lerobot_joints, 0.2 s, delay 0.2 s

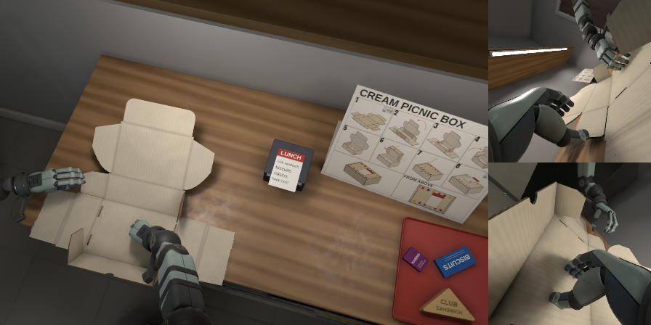R joints 114 8 28 90 -7 -15 -70, 515 -2 875, 0 1 -100, 28 96 1, 44, tips 14 9 104, 18 65 105, 4 67 105, -10 69 102. L joints 78 47 48 55 -57 -39 -77, 600 238 913, 43 -60 -67, -25 63 -73, 46, tips 13 -10 104, 18 -69 105, 4 -69 105, -10 -69 102. Torso joints 735. Base. Camera 406 -318 1952, 35 11 -93, 30 -95 0
{"right_j1.pos": 113.8, "right_j2.pos": 8.1, "right_j3.pos": 28.1, "right_j4.pos": 89.5, "right_j5.pos": -6.9, "right_j6.pos": -14.8, "right_j7.pos": -69.7, "right_grip.pos": 55, "right_thumb_x.pos": 13.7, "right_thumb_y.pos": 8.8, "right_thumb_z.pos": 104.3, "right_index_x.pos": 17.7, "right_index_y.pos": 64.6, "right_index_z.pos": 105.1, "right_middle_x.pos": 3.5, "right_middle_y.pos": 66.7, "right_middle_z.pos": 104.9, "right_ring_x.pos": -10.2, "right_ring_y.pos": 69.4, "right_ring_z.pos": 102.1, "left_j1.pos": 78.0, "left_j2.pos": 46.7, "left_j3.pos": 47.5, "left_j4.pos": 55.2, "left_j5.pos": -57.5, "left_j6.pos": -39.0, "left_j7.pos": -77.2, "left_grip.pos": 58, "left_thumb_x.pos": 12.8, "left_thumb_y.pos": -9.8, "left_thumb_z.pos": 104.2, "left_index_x.pos": 18.2, "left_index_y.pos": -68.7, "left_index_z.pos": 105.2, "left_middle_x.pos": 3.7, "left_middle_y.pos": -68.8, "left_middle_z.pos": 104.9, "left_ring_x.pos": -10.4, "left_ring_y.pos": -68.7, "left_ring_z.pos": 102.2, "t1.pos": 734.9, "forward.pos": 0.0, "left.pos": 0.0, "turn_left.pos": 0.0}

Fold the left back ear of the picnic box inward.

{"right_j1.pos": 112.3, "right_j2.pos": 8.1, "right_j3.pos": 27.8, "right_j4.pos": 88.9, "right_j5.pos": -7.3, "right_j6.pos": -14.4, "right_j7.pos": -70.5, "right_grip.pos": 55, "right_thumb_x.pos": 12.6, "right_thumb_y.pos": 11.1, "right_thumb_z.pos": 104.5, "right_index_x.pos": 17.8, "right_index_y.pos": 67.2, "right_index_z.pos": 105.1, "right_middle_x.pos": 3.4, "right_middle_y.pos": 68.3, "right_middle_z.pos": 104.6, "right_ring_x.pos": -11.0, "right_ring_y.pos": 69.6, "right_ring_z.pos": 102.1, "left_j1.pos": 66.9, "left_j2.pos": 37.0, "left_j3.pos": 62.7, "left_j4.pos": 34.9, "left_j5.pos": -56.1, "left_j6.pos": -46.4, "left_j7.pos": -73.9, "left_grip.pos": 57, "left_thumb_x.pos": 12.0, "left_thumb_y.pos": -9.0, "left_thumb_z.pos": 104.1, "left_index_x.pos": 18.2, "left_index_y.pos": -68.6, "left_index_z.pos": 105.1, "left_middle_x.pos": 3.7, "left_middle_y.pos": -68.9, "left_middle_z.pos": 104.8, "left_ring_x.pos": -10.4, "left_ring_y.pos": -68.5, "left_ring_z.pos": 102.2, "t1.pos": 734.2, "forward.pos": 0.1, "left.pos": 0.0, "turn_left.pos": 0.0}
